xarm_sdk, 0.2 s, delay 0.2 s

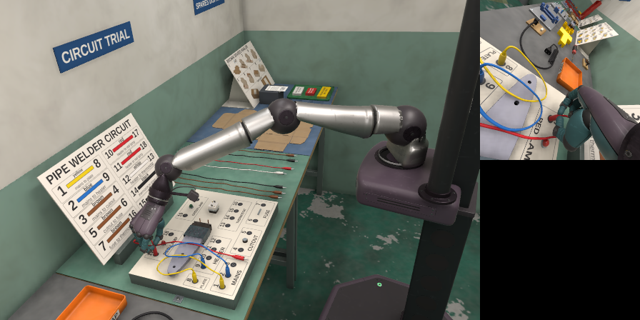R 609 523 844, 12 1 -99, -3 100 1, 0, tips 17 36 105, 19 53 108, 7 45 63, -10 43 56, -22 41 51. Base. Camera -60 1083 1591, 46 -73 -50, -86 -50 -7
arm.set_servo_cartesian([609.4, 523.4, 844.3, 179.7, 7.0, -178.4])
arm.set_gripper_position(0)
arm.move_thumb(17.3, 36.1, 105.3)
arm.move_index(19.5, 53.0, 108.2)
arm.move_middle(6.5, 45.3, 63.0)
arm.move_ring(-9.8, 43.1, 55.6)
arm.move_little(-22.1, 41.3, 50.8)
base.move(0.0, 0.0, 0.0)

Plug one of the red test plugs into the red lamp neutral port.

arm.set_servo_cartesian([609.5, 517.6, 838.1, 179.8, 6.8, -178.3])
arm.move_thumb(19.3, 48.6, 99.0)
arm.move_index(21.3, 40.7, 100.6)
arm.move_middle(6.5, 45.2, 62.9)
arm.move_ring(-10.0, 42.5, 55.8)
arm.move_little(-21.7, 41.3, 50.8)
base.move(0.1, 0.0, 0.0)
